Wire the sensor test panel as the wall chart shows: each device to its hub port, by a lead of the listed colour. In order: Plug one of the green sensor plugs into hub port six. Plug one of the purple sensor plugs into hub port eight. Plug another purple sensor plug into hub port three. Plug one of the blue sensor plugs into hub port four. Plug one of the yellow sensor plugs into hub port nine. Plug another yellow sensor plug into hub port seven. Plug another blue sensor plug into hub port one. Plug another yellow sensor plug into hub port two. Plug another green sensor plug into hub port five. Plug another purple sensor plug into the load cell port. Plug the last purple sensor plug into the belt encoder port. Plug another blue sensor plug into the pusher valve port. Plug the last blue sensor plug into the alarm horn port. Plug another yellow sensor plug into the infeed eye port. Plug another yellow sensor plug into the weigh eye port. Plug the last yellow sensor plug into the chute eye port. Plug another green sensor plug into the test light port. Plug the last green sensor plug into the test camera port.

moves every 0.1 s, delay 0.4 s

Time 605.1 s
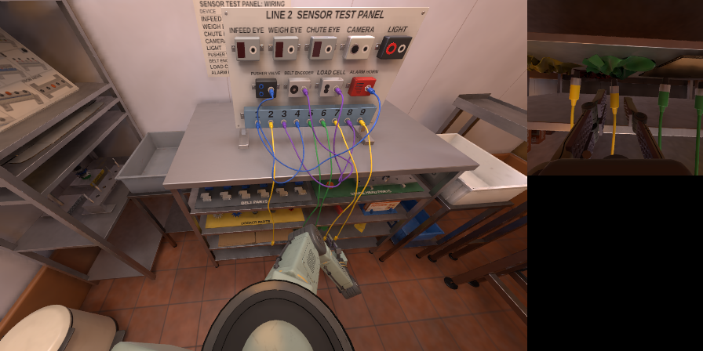C545 R585724361493529595401505491028e535635316 E510545

R500500502e495504499
R501501502500500500472e494506498
R500501502e496504498
hold
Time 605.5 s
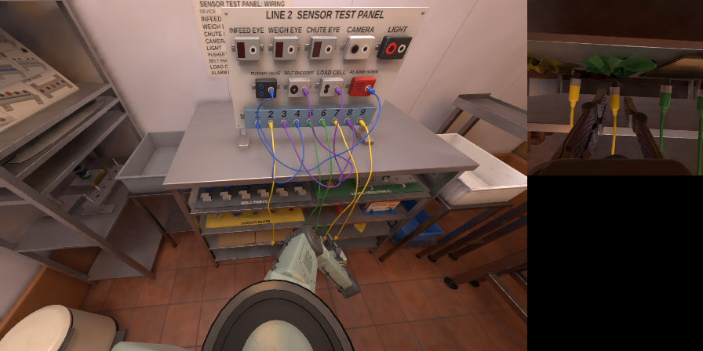C545 R585724361493529595401505491028e534636315 E510545

hold
hold
hold
hold
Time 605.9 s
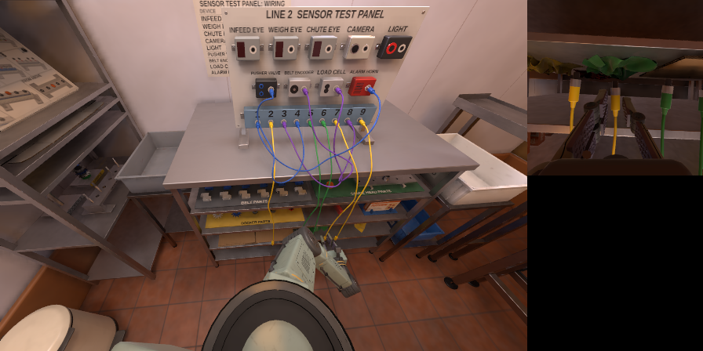C545 R585725362493529595401505491016e532637315 E510545

hold
hold
hold
R499495492497499495500
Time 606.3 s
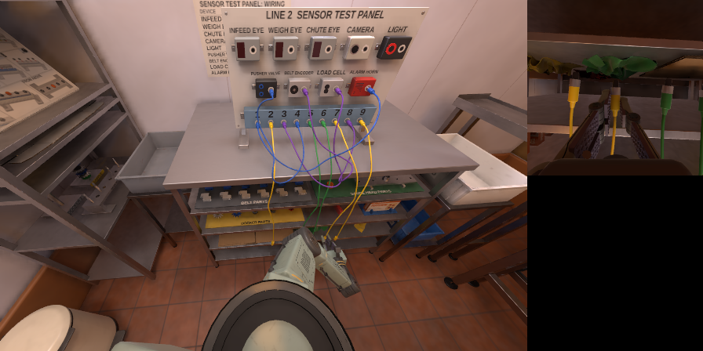C545 R585725362493529595401505491013e532637315 E510545

R498489482493497489500
R494478473487494482500
R491468469483492477500
R487458470482490475500
R485453473482488475500
